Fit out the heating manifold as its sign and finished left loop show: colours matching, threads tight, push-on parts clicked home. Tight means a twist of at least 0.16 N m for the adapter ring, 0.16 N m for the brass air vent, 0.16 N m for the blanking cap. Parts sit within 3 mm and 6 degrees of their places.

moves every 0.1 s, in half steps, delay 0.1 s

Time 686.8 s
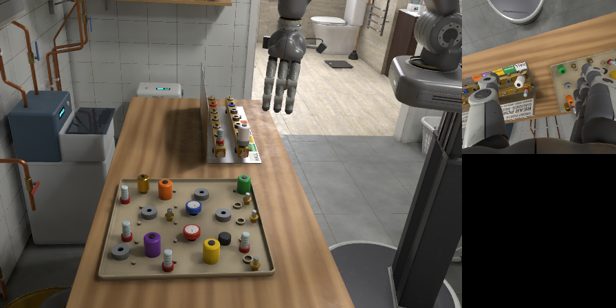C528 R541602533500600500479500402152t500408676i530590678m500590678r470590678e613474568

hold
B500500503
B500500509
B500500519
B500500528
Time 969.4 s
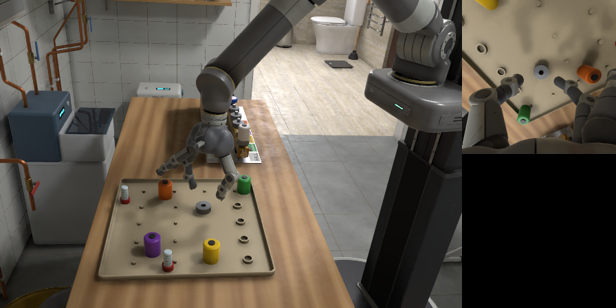C528 R493650482494599492414499552061t500457676i530625657m500541678r470624657e566509486

R499504496505536496500
R499504498505536496500
R500504500505536496500
R500504500505536496500
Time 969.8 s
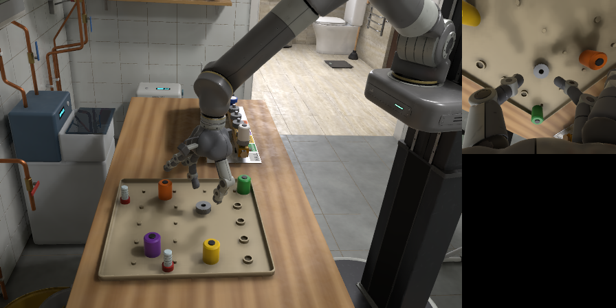C528 R493651482496600498432499574061t500457676i530625657m500541678r470624657e568514478

R498506501505534494500
R496510501503530495500
R493526504501518498500
R492536507
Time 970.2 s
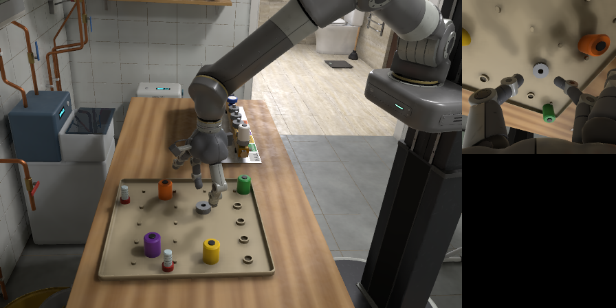C528 R493653482499600501452498588061t500457676i530625657m500541678r470624657e569519473

R493526506
hold
R502498499
hold
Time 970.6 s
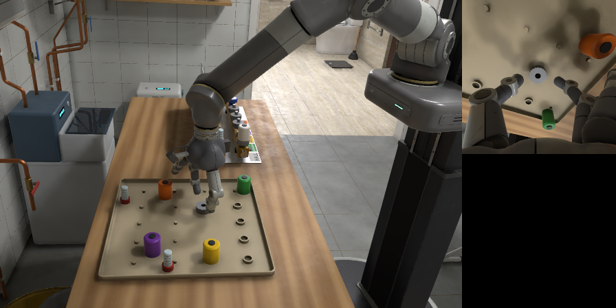C528 R492657483499600501453498588061t500457676i530625657m500541678r470624657e567523473

hold
hold
R500510500t500505500m500495500
R499518498
R498522499m500495500
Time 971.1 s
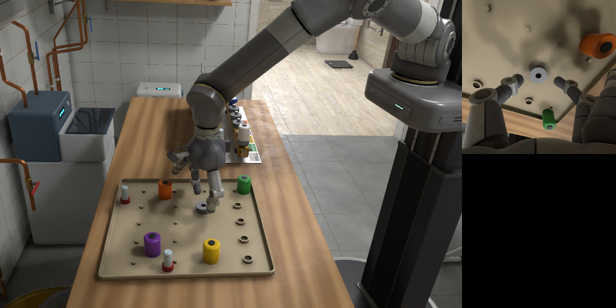C528 R492658483499600501453498588059t500458676i530625657m500540678r470624657e566524473

R498520501t500505500m500495500
R501516502t500505500m500495500
R500510500t500505500m500495500
Rt500505500m500495500
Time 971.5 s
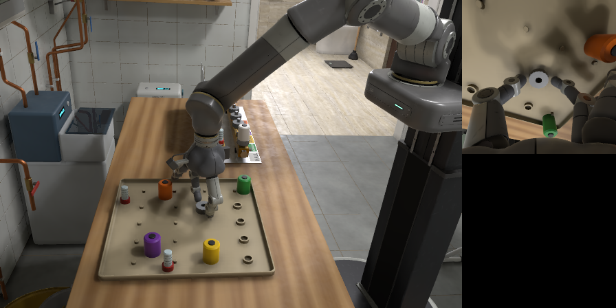C528 R492662482499600501452498588047t500463676i530625657m500533678r470624657e565527473

Rt500505500m500495500
Rt500505500m500495500
Rt500505500m500495500
Rt500501500m500498500
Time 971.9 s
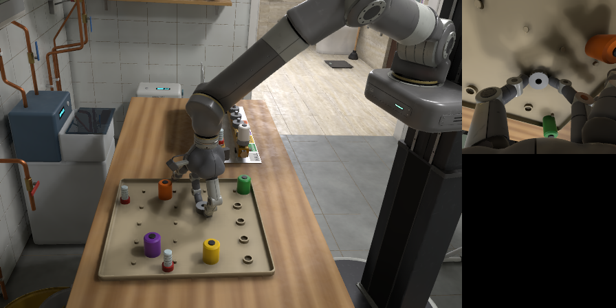C528 R492663482499600501453498588036t500469676i530625657m500528678r470624657e565527473

Rt500505498i500496504m500491497r500496503
Rt500509497i500493506m500485495r500493506
Rt500511497i500493506m500483494r500492506
R500496500t500512497i500492506m500483495r500492506
R500488500i500492506r500492506
